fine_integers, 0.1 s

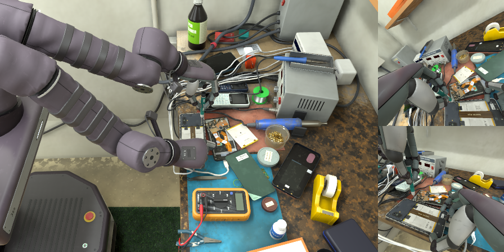R 637 15 797, 5 50 -86, 100 0 6, 36, tips 16 6 134, 16 81 134, 7 35 80, -9 32 70, -22 32 62. L 669 109 887, 9 -2 -100, -92 -37 -8, 3, tips 15 -33 139, 24 -49 140, 7 -54 141, -9 -29 61, -22 -33 54. Camera 605 -506 1549, 3 63 -78, 100 -4 1
63723,1458,79677,-19275,-19694,-5815,3649,1605,620,13368,1580,8066,13406,685,3471,7985,-895,3209,7002,-2237,3203,6204,66891,10870,88731,-25722,17383,-1335,309,1503,-3323,13897,2370,-4903,13980,665,-5361,14070,-878,-2910,6137,-2204,-3345,5414

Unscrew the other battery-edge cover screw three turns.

63707,1477,79586,-19286,-19708,-5817,3232,1442,800,13323,1589,7640,13338,686,3472,7996,-893,3224,6937,-2236,3212,6183,66869,10917,89768,-22902,21031,-1340,0,1602,-4073,13703,2254,-4631,13847,611,-4758,13797,-880,-2902,6136,-2201,-3319,5463
